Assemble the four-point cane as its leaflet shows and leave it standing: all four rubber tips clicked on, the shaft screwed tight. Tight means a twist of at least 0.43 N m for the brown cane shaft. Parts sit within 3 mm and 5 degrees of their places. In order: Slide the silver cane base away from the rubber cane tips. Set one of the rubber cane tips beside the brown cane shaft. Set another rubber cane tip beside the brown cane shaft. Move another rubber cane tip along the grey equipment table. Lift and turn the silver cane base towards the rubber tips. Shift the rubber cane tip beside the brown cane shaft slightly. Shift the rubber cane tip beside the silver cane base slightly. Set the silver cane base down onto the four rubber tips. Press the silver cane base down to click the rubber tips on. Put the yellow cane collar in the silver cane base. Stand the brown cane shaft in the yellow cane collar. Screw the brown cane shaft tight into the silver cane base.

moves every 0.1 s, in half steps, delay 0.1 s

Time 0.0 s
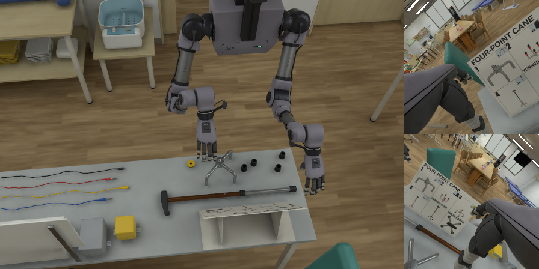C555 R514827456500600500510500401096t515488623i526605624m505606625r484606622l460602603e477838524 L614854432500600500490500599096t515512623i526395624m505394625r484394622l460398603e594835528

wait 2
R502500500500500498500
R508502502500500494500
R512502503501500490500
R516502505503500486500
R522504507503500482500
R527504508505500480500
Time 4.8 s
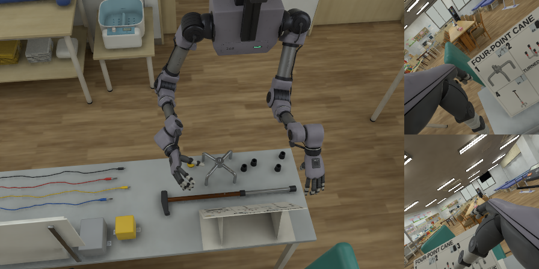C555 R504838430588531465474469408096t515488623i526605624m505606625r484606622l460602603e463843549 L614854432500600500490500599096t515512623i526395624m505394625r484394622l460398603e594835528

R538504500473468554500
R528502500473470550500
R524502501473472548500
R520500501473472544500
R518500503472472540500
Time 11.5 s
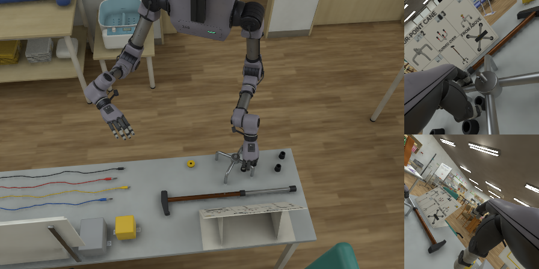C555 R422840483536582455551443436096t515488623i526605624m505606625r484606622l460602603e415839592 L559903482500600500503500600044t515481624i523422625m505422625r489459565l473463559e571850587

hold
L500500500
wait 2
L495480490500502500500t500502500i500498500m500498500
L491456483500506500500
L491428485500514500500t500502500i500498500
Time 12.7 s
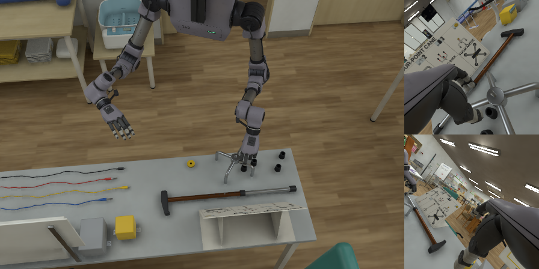C555 R422840483536582455551442436096t515488623i526605624m505606625r484606622l460602603e415839592 L556885481501600500532500595054t515488624i524419625m505418625r489460566l473462559e579848582

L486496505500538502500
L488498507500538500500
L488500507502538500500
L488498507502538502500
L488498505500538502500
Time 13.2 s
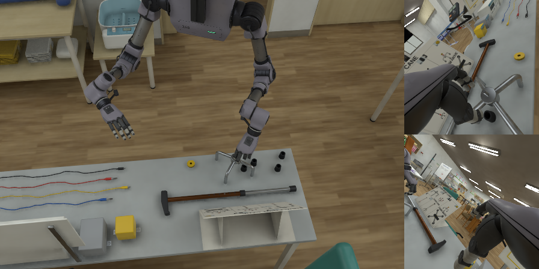C555 R422840483536582455551443436096t515488623i526605624m505606625r484606622l460602603e415839592 L552884482501600500563500577054t515488624i524419625m505418625r489460566l473462559e586846578

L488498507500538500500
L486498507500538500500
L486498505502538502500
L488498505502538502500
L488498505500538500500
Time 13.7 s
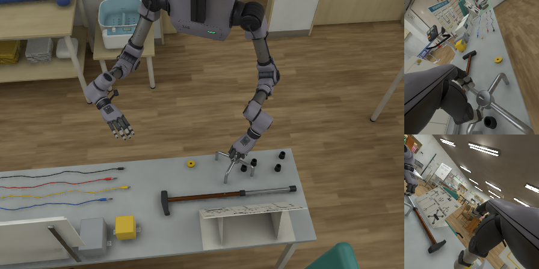C555 R422840483536582455551443436096t515488623i526605624m505606625r484606622l460602603e415839592 L549884484500600500585500553054t515488624i524419625m505418625r489460566l473462559e589845573

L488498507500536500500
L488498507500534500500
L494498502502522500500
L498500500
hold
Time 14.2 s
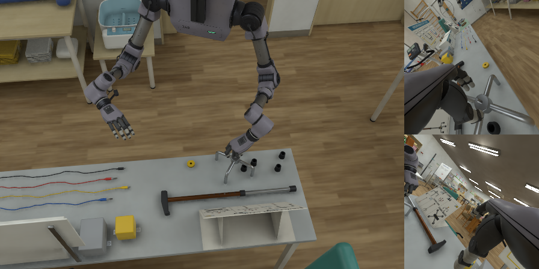C555 R422840483536582455551442436096t515488623i526605624m505606625r484606622l460602603e415839592 L547883485500600500596500529054t515488624i524419625m505418625r489460566l473462559e588844567

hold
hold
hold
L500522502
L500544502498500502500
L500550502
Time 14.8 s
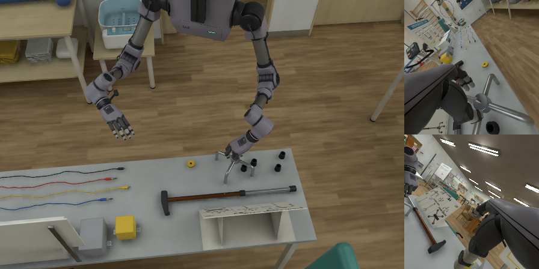C555 R422840483536582455551443436096t515488623i526605624m505606625r484606622l460602603e415839592 L547888485500600500596500529054t515488624i524419625m505418625r489460566l473462559e587844568

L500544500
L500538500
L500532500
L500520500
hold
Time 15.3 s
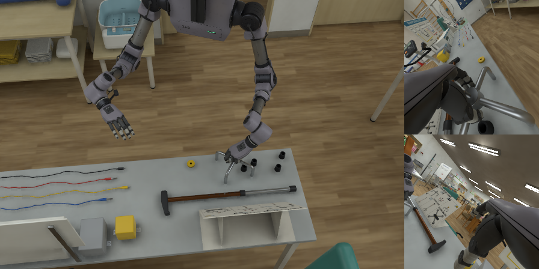C555 R422840483536582455551443436096t515488623i526605624m505606625r484606622l460602603e415839592 L547897485499600500596501529054t515488624i524419625m505418625r489460566l473462559e584845569

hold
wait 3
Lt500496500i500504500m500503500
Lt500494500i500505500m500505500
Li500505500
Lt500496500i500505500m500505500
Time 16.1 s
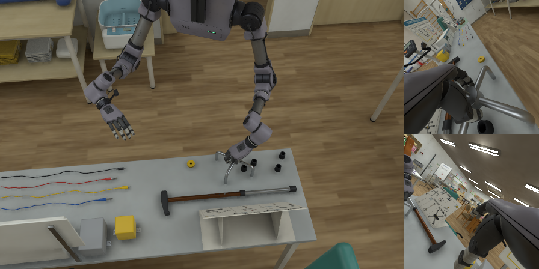C555 R422840483536582455551442436096t515488623i526605624m505606625r484606622l460602603e415839592 L547897485499600500596501529046t515483624i523423625m505422625r489460566l473462559e584846569

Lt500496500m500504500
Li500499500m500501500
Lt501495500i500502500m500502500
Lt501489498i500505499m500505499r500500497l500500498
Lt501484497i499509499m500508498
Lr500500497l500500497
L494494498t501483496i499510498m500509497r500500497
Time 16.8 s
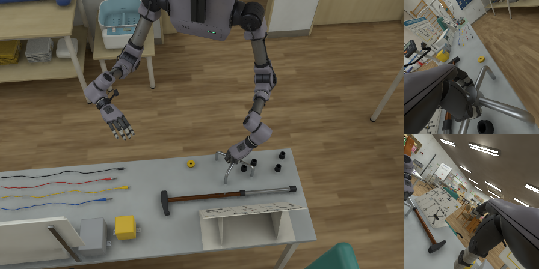C555 R422840483536582455551442436096t515488623i526605624m505606625r484606622l460602603e415839592 L547897485499600500596501529039t515480624i523425625m505425625r489460563l473462558e584846569

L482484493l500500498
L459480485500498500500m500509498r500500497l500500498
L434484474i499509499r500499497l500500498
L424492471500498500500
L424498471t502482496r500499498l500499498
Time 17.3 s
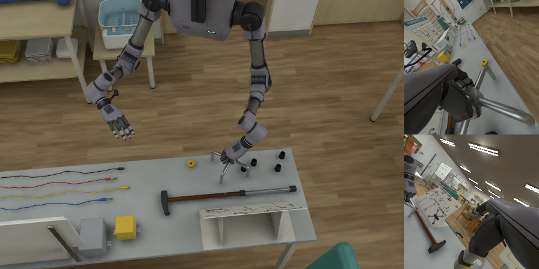C555 R422840483536582455551443436096t515488623i526605624m505606625r484606622l460602603e415839592 L537895481499600500595501530039t514480624i523426625m505426625r488459559l473462554e571848564

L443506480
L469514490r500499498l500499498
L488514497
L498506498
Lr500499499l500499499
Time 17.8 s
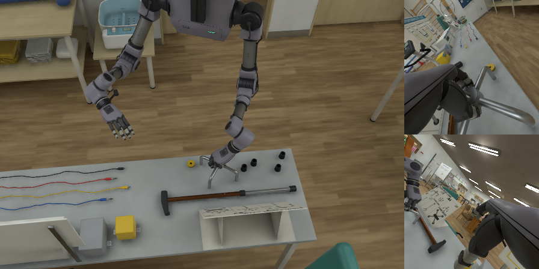C555 R422840483536582455551443436096t515488623i526605624m505606625r484606622l460602603e415839592 L527897478500600500595500530039t515480624i523427625m505426625r488458556l473461552e561848562

L500498500500498500500
L500498500
hold
L500500498t501491499i500504499m500504499
Lt499500500i500501500m500501500
L500500500t500501500i500499500m500499500
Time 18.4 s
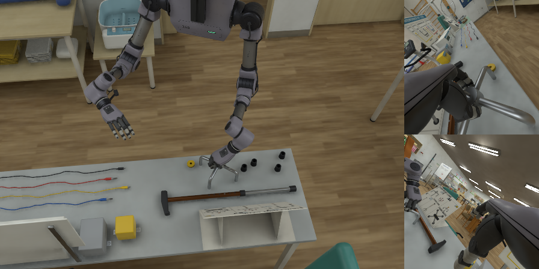C555 R422840483536582455551442436096t515488623i526605624m505606625r484606622l460602603e415839592 L526897478500600500595500531042t514482624i523425626m505425625r488457555l472460551e561848562

Li500499500
Lt500500499i500499500m500499500
Li500499500m500499500
Lt500504500i500495500m500495500
Lt500505501i501495500m500495500
Lt500504501r500500501l500500501
Lt500501500i500499500m500500499r500502505l500501504
L500484500m500501500r500501505l500501504
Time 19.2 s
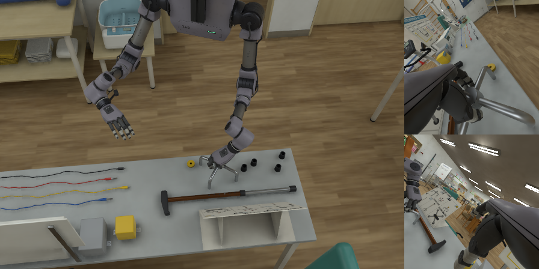C555 R422840483536582455551442436096t515488623i526605624m505606625r484606622l460602603e415839592 L526897478500600500595500531052t514487625i523420626m505419625r488458557l472461552e561848562

L500456500i500501500r500501505l500501505
L504430500500502500500r500501505l500501504
L512414501500504500500r500501505l500501504
L534422504500510500500r500501504
L569456510500520500500
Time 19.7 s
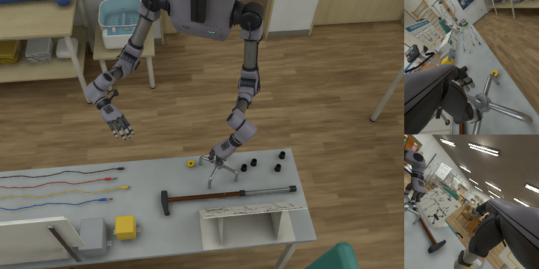C555 R422840483536582455551442436096t515488623i526605624m505606625r484606622l460602603e415839592 L530880478500600499596501528051t514486624i523421626m505420625r489459565l473462559e567847560

L593484514502526500500
L601496514502530500500
L599506512502530500500
L591516512502526502500
L569534510502520502500
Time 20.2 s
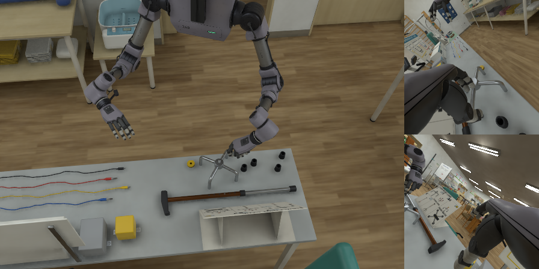C555 R422840483536582455551442436096t515488623i526605624m505606625r484606622l460602603e415839592 L554879482500600500600500502051t514486624i523421626m505420625r489460566l473462559e595838558

L536556506500510500500
L510570503500504500500
L500570502
L502568500
L502564500
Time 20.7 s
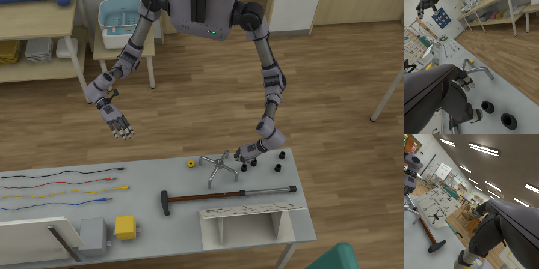C555 R422840483536582455551443436096t515488623i526605624m505606625r484606622l460602603e415839592 L559896483499600500600501497051t514486624i523421626m505420625r489460566l473462559e592840558

L500548500
L498524500
hold
hold
hold
hold
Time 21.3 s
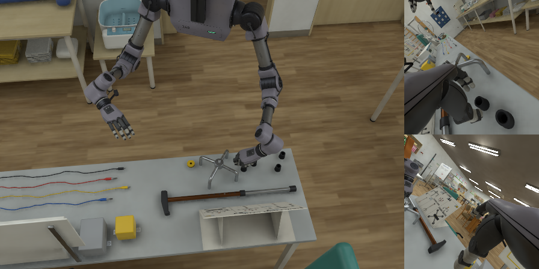C555 R422840483536582455551442436096t515488623i526605624m505606625r484606622l460602603e415839592 L559903483499600500600501497051t514486624i523421626m505420625r489460566l473462559e589841557

L500516498t501497500i500504500m500504500
L500532498500500498500t501495500i500505500m500505500
L500534500i500505500m500505500
L500532500t500496500i499506500m500505500
L500530500t500496500i499506500m500505500
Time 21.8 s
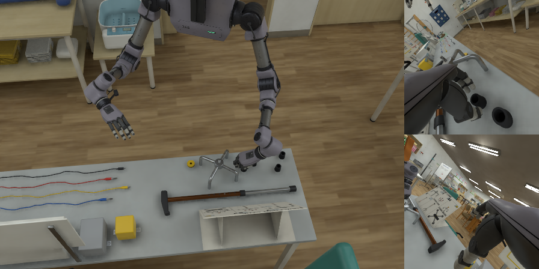C555 R422840483536582455551443436096t515488623i526605624m505606625r484606622l460602603e415839592 L559909482500600500600500497041t515482624i523426626m505426625r489460566l473462559e586841556

L500524500t500496500i499506500m500505500
L500514500t500496500i499506500m500505500
L500506500t500496500i499506500m500505500
Lt500496500i499506500m500505500
Lt500496500i499506500m500505500
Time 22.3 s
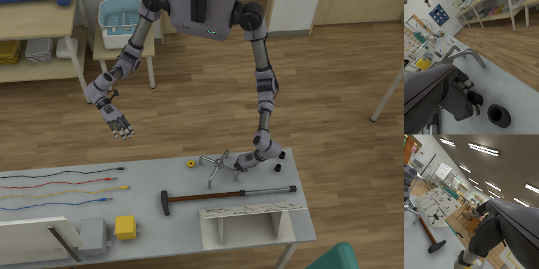C555 R422840483536582455551442436096t515488623i526605624m505606625r484606622l460602603e415839592 L559913482500600500600500497027t515476624i522435626m505434625r489460566l473462559e584842555

Lt499500500i500501500m500505500
Li500501499m500505500
Lt500496499i500505498m500501499
L502498500t501488498i499508498m500503498r500500498l500500499
L509484491500496500500t501487497r500500497l500500497
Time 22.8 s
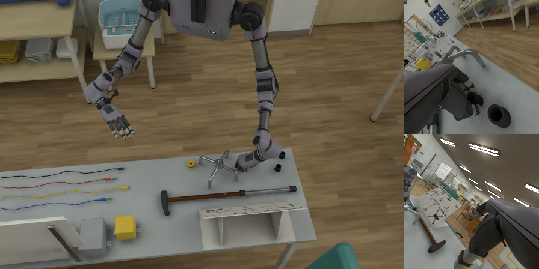C555 R422840483536582455551442436096t515488623i526605624m505606625r484606622l460602603e415839592 L559913482500600500600500497022t515476624i522439625m505438625r489460566l473462559e584842555

L521470479500492500500t502486497i499507498m500504498
L541476457500482500500i499508498m500505498r500500497
L558488438500474500500r500500497l500500498
L564498434500472500500l500500498
L556502440500476500500t501487497i499508497r500500497l500500498
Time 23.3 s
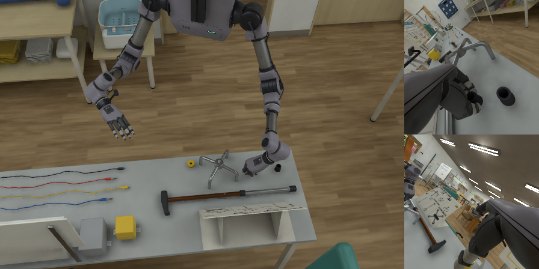C555 R422840483536582455551442436096t515488623i526605624m505606625r484606622l460602603e415839592 L571909471500600500599500515019t515473624i522439626m505439625r489460561l473462555e589836547

L538512462498482500500t501486496i499509497m500505498l500499498
L519518479498490500500t501484496m500506498r500499497l500499498
L506514496i499509497l500499498
Lr500499498l500499498
L502502500500500498500t501490498i499507498m500504499r500499499
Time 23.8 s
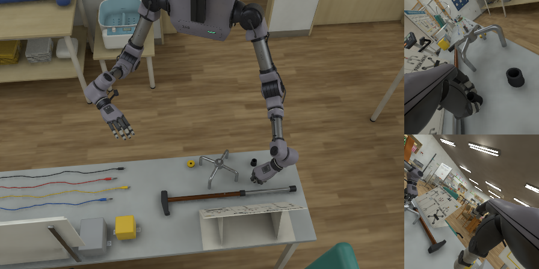C555 R422840483536582455551442436096t515488623i526605624m505606625r484606622l460602603e415839592 L576912465500600500597500523017t515472624i522440625m505439625r488459557l472461552e588833541

Lm500504498r500499499l500499499
Lr500499499
hold
L498500502
L496502502
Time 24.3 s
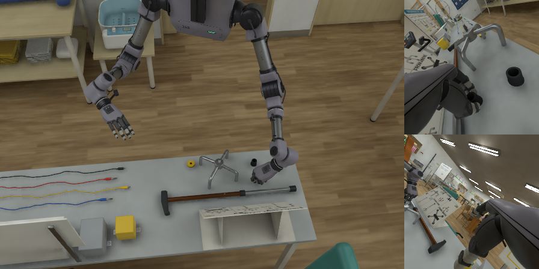C555 R422840483536582455551442436096t515488623i526605624m505606625r484606622l460602603e415839592 L576912465500600500597500523017t515472624i522440625m505440625r488457556l472460551e588833541

L494506502
L496508502
L498508500
hold
L500502500
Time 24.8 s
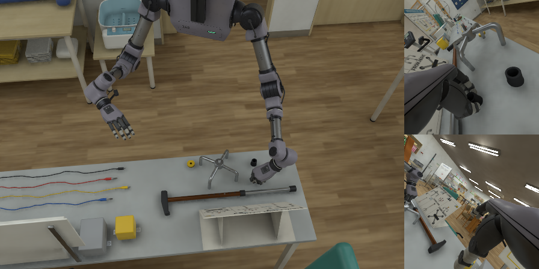C555 R422840483536582455551442436096t515488623i526605624m505606625r484606622l460602603e415839592 L576913465500600500597500523017t515472624i522440625m505440625r488457556l472460551e587833540

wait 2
Lt501494499i500503499m500501500
Lt500501500i500500501m500501500
Li500499500m500499500
hold
Lt500501500i500499500m500499500
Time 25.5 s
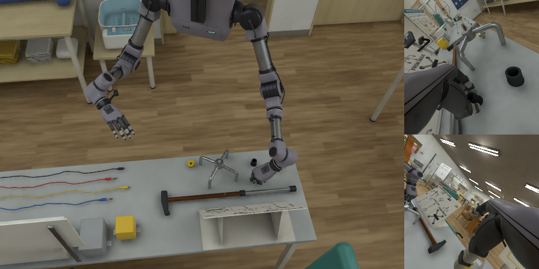C555 R422840483536582455551442436096t515488623i526605624m505606625r484606622l460602603e415839592 L576913465500600500597500523022t515475625i522438626m505438625r488457556l472460551e587833540

Li500499500m500499500
Lt500505500i501495500m500494500r500500501
Lt501508500i501487499m500489500r500502505l500501504
Lt501510500i501486499m500488500r500501505
Lt500509500i501487500m500488500r500501505l500501505
Lt500505500i501493500m500493500r500501505l500501504
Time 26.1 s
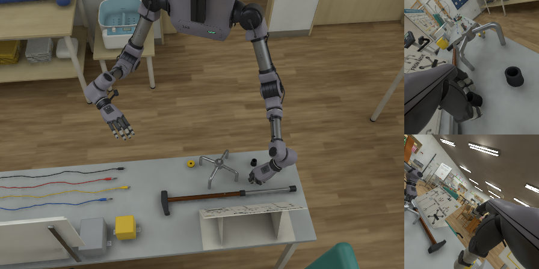C555 R422840483536582455551442436096t515488623i526605624m505606625r484606622l460602603e415839592 L576914465500600500597500523046t515485625i523424625m505424625r488459561l473461555e587833540

Lt500501500r500501505l500501504
hold
hold
L500486500
L500460500
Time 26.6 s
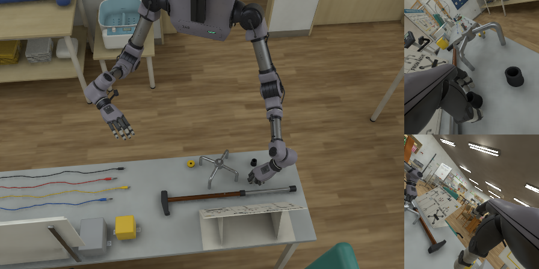C555 R422840483536582455551442436096t515488623i526605624m505606625r484606622l460602603e415839592 L575912465500600500597500523051t515486625i523420625m505421625r489460566l473462559e587834541

L513444509500496500500
L535440522500490500500
L558456538500484500500
L573480548500480502500
L579496553502478502500
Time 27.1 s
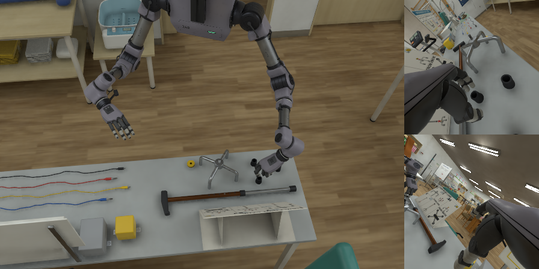C555 R422840483536582455551442436096t515488623i526605624m505606625r484606622l460602603e415839592 L584901471501600499595499531051t515486625i523420625m505421625r489460566l473462559e601833552

L581500553500478502500
L569506546500480502500
L550514533500486502500
L527514516500492500500
hold
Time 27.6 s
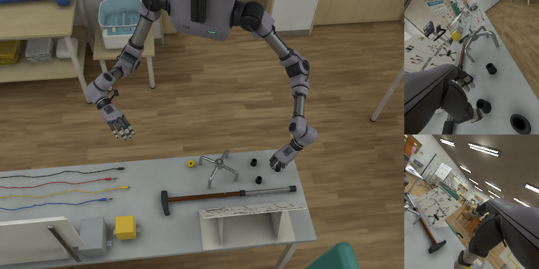C555 R422840483536582455551442436096t515488623i526605624m505606625r484606622l460602603e415839592 L602902482500600500588500547051t515486625i523420625m505421625r489460566l473462559e620823566

L502502502
hold
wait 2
L500516500t500496500i500503500m500503500
L502532500t500494500i500505500m500505500
L500538500t500494500
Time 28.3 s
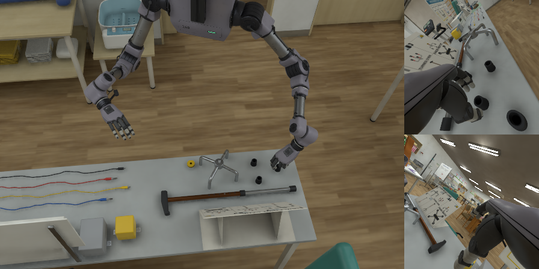C555 R422840483536582455551442436096t515488623i526605624m505606625r484606622l460602603e415839592 L602906483500600500588500547045t515483625i523423625m505423625r489460566l473462559e617825565

L500532500t500495500i500505500m500505500
L500530500t500496500i500505500m500505500
L500526500t500496500i500505500m500505500
L500516500t500495500i500505500m500505500
Lt500495500i500505500m500505500
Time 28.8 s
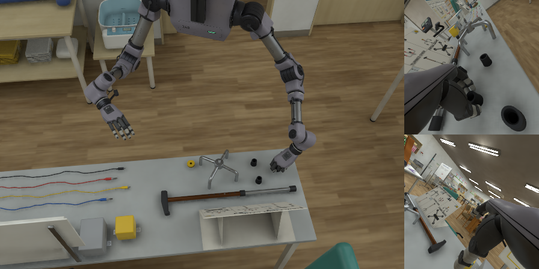C555 R422840483536582455551443436096t515488623i526605624m505606625r484606622l460602603e415839592 L602913483500600500588500547032t515477625i523430625m505430625r489460566l473462559e613828563

L500500500t500495500i500505500m500505500
Lt500495500i500505500m500505500
Lt500499500i500505500m500500501
Lt500494498i500501499m500501499
Lt501488497i500503499m500504498r500500498l500500498
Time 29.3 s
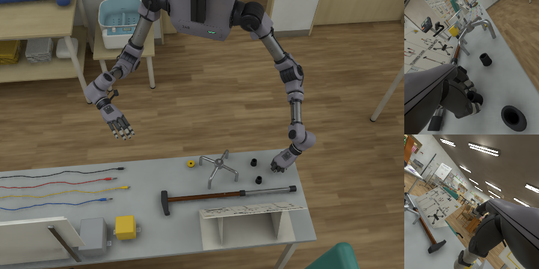C555 R422840483536582455551442436096t515488623i526605624m505606625r484606622l460602603e415839592 L602913483500600500588500547024t515473625i522435626m505435626r489460566l473462559e612829562

L502498500t501483495i500506498m500507497r500500497
L503484492500496502500t501488497i500506499m500506498l500500497
L509472481500492500500i499507498m500507497r500500497
L522476461500482500500r500500497l500500498
L533488444500474500500m500506498l500500498
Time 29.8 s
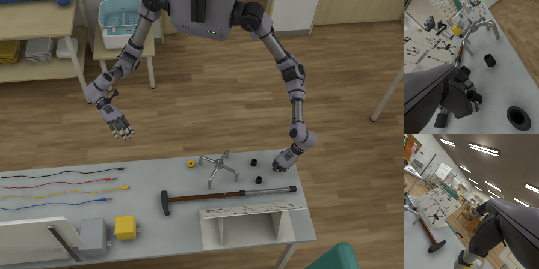C555 R422840483536582455551442436096t515488623i526605624m505606625r484606622l460602603e415839592 L604909479500600500585500553019t515470624i522436625m505436624r489460561l473462556e614827561

L534498438500472500500i500505499r500500497l500500498
L531504444500474500500t502488497i500506499l500499498
L522512461498482500500t502486496i499506498m500506498r500499497l500499498
L511518481498492498500t502485495i499508497m500507497l500499498
L504516494500496498500l500499498
